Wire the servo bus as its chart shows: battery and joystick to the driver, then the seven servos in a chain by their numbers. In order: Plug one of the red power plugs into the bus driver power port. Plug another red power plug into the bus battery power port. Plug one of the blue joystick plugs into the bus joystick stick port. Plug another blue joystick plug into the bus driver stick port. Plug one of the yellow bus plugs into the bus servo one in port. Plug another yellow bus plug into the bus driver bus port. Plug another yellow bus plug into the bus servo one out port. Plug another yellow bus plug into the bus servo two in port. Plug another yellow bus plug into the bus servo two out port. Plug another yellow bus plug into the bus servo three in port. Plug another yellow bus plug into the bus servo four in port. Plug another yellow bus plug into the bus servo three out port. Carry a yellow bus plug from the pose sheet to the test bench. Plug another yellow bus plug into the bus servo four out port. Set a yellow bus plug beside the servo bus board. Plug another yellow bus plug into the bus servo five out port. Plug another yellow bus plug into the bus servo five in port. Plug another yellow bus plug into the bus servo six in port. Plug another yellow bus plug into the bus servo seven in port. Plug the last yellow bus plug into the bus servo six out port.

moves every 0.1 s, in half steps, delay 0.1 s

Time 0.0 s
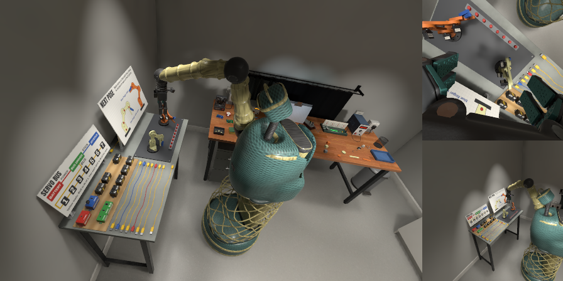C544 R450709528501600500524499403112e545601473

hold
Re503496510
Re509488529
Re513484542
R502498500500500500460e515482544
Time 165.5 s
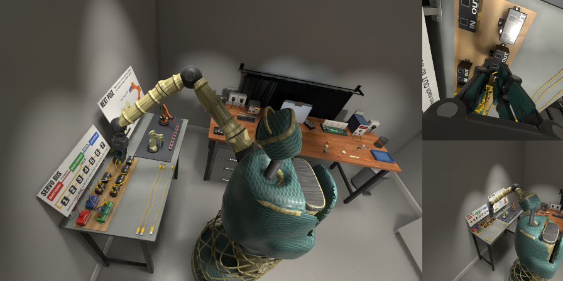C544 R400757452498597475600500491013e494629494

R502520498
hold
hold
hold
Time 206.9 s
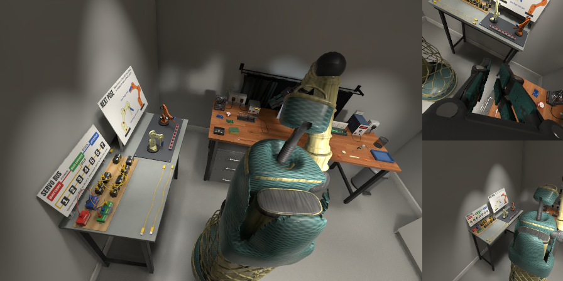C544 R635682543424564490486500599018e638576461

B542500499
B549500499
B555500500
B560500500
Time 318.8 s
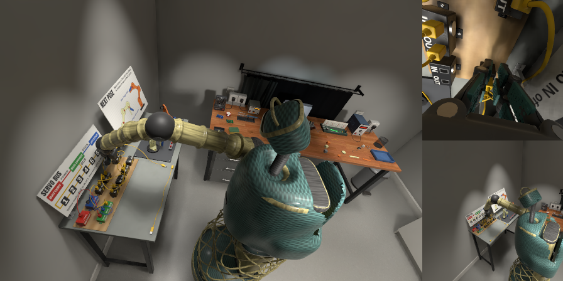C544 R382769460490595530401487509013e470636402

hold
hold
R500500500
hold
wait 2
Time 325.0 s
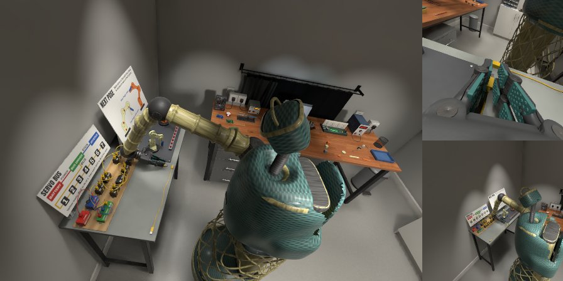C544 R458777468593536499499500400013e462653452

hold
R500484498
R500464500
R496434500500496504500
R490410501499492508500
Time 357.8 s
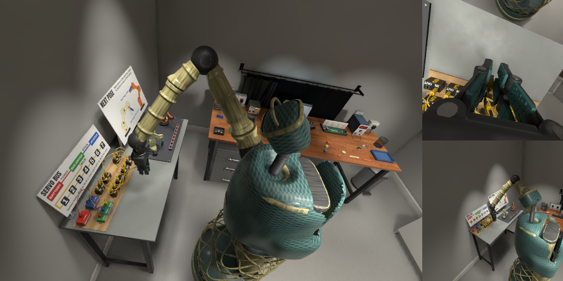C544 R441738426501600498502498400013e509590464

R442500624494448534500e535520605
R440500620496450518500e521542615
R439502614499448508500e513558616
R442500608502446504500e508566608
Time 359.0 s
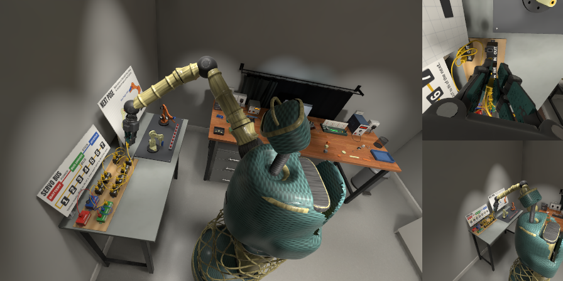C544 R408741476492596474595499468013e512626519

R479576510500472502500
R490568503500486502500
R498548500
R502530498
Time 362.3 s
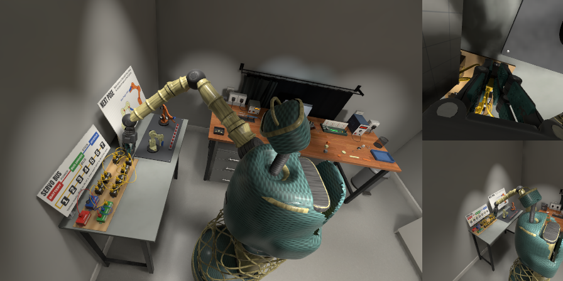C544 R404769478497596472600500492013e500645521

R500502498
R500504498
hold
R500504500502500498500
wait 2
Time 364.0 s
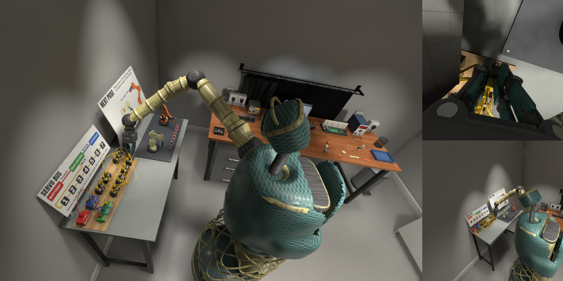C544 R404769478498596472600500492021e500645520

R502500498
R502496498
R500484500502502500500
R500462502
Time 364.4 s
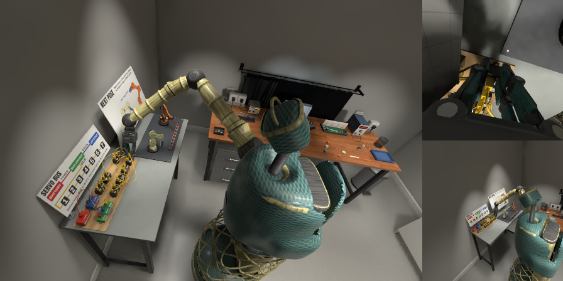C544 R404769479498596472600500492021e500645520

R502426504
R501396506
R504380504
R508376499
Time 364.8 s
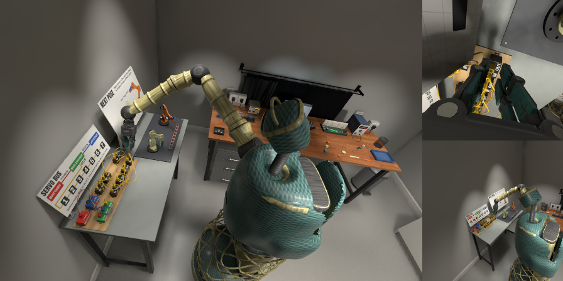C544 R404752480497596472600500491021e505637521

R522380482504498498500e547438495
R540388466508500499500e548430487
R556394448512500497500e551418478
R570402435512500497500e552414468
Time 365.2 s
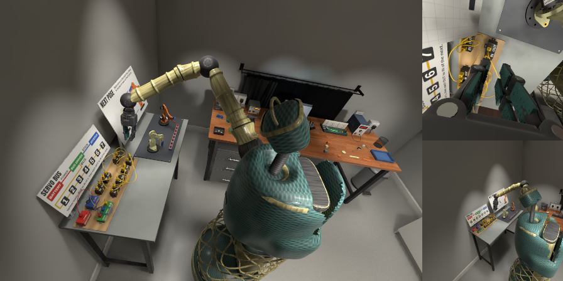C544 R410727476497597476600501491021e516624520

R575426428512500497500e547420461
R572450430514500498540e537428458
R572474432515498496540
R572490432513498495540
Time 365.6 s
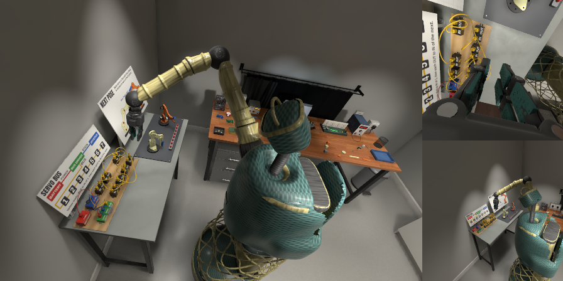C544 R426713461497599486600501491024e526606513

R574498430512500497540
R572500432514500498540
R567500437512500497539
R554500446510500497500
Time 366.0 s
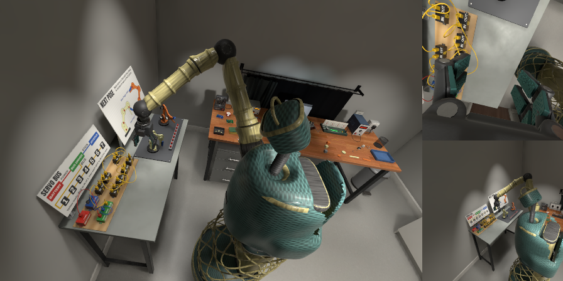C544 R442713447499600497600501492095e531594501

R536500466e507480471
R520500482502500498500e503494490
hold
hold
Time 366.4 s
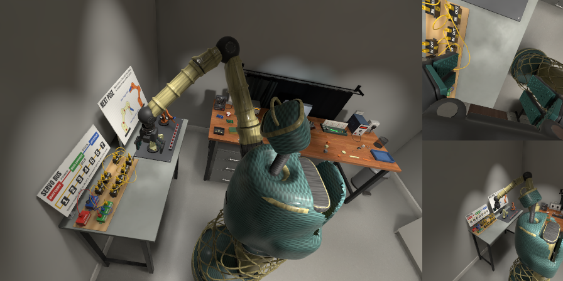C544 R449713440500600501600500491112e533588493

hold
hold
hold
hold
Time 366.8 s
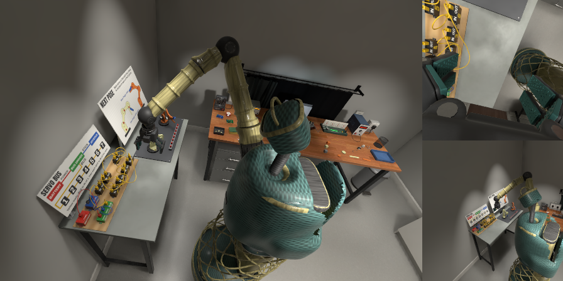C544 R449713440500600500600500492112e532588493

hold
hold
hold
hold
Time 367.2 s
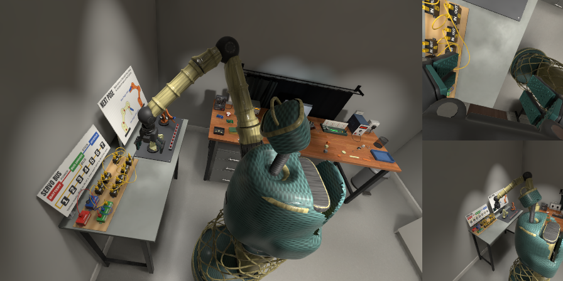C544 R449713440500600500600500492112e532588494

hold
hold
hold
hold
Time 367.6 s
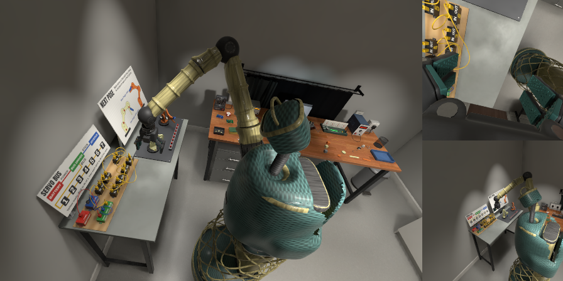C544 R449713440500600500600500492112e532588494

done
